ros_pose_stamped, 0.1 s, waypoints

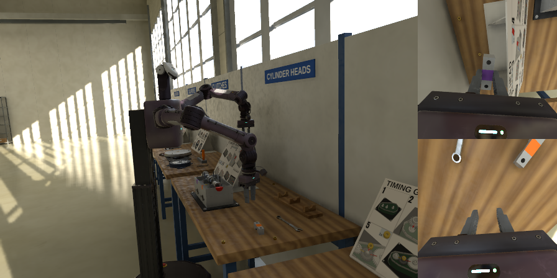R 483 -386 91, 0 0 -100, -68 -74 0, 38. L 544 239 299, 1 0 -100, -100 -6 -1, 22. Base. Camera 330 -1767 579, -2 99 -13, 100 1 -6
right_pose: {position: {x: 0.4826, y: -0.3856, z: 0.0910}, orientation: {x: -0.932, y: 0.363, z: 0.000, w: 0.002}}
right_gripper: {position: 0.0375}
left_pose: {position: {x: 0.5435, y: 0.2388, z: 0.2989}, orientation: {x: -0.727, y: 0.687, z: -0.002, w: 0.004}}
left_gripper: {position: 0.0215}
base: {forward: 0.0000, left: 0.0000, turn_left: 0.000}

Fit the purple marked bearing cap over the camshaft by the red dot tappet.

right_pose: {position: {x: 0.4832, y: -0.4683, z: 0.0915}, orientation: {x: -0.828, y: 0.561, z: -0.001, w: -0.002}}
left_pose: {position: {x: 0.5042, y: 0.1917, z: 0.3326}, orientation: {x: -0.626, y: 0.780, z: -0.001, w: 0.001}}
left_gripper: {position: 0.0096}
base: {forward: 0.0001, left: -0.0002, turn_left: 0.000}
